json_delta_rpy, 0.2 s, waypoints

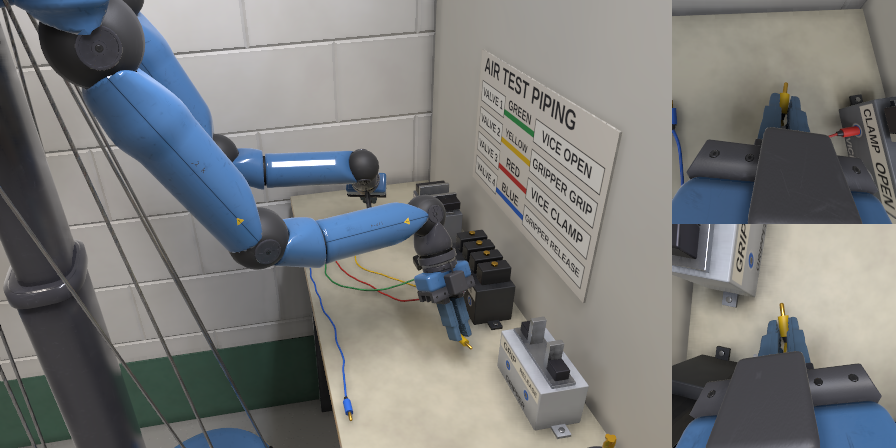R 575 -236 60, 12 -48 -87, -97 -24 0, 13. L 586 290 78, 29 64 -71, 91 -41 -1, 12. Base. Camera 167 -953 770, 22 83 -51, 96 -28 -5

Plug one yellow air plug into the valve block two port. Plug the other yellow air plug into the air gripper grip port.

{"right": {"position": {"x": -3.6, "y": -14.6, "z": 2.6}, "rotation": {"roll": 0.0, "pitch": 0.0, "yaw": 12.0}, "grip": 0.00}, "left": {"position": {"x": 1.5, "y": -60.5, "z": -0.4}, "rotation": {"roll": 0.0, "pitch": 0.0, "yaw": -13.0}, "grip": 0.00}, "base": {"forward": 0.1, "left": 0.0, "turn_left": 0.0}}
